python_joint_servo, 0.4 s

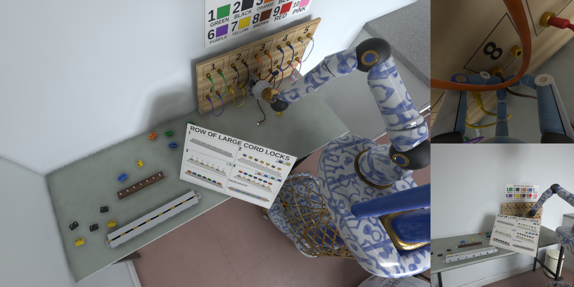R joints -14 57 32 106 -133 59 -57, 619 286 138, 86 3 -51, -48 -33 -81, 7, tips 0 -11 130, 11 7 131, -9 4 132. Torso joints 587. Base. Camera -7 707 1016, 38 -16 -91, -29 -95 4
arm.servo_j([-0.246, 0.990, 0.550, 1.852, -2.326, 1.022, -1.003])
arm.gripper.move(0.007)
arm.move_thumb(0.000, -0.011, 0.130)
arm.move_index(0.011, 0.007, 0.131)
arm.move_middle(-0.009, 0.004, 0.132)
torso.move(0.587)
base.move(0.000, 0.000, 0.000)

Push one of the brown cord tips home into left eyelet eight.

arm.servo_j([-0.243, 1.008, 0.540, 1.799, -2.315, 0.986, -1.034])
arm.gripper.move(0.000)
arm.move_thumb(0.000, 0.000, 0.123)
arm.move_index(-0.007, -0.004, 0.117)
arm.move_middle(0.008, -0.005, 0.117)
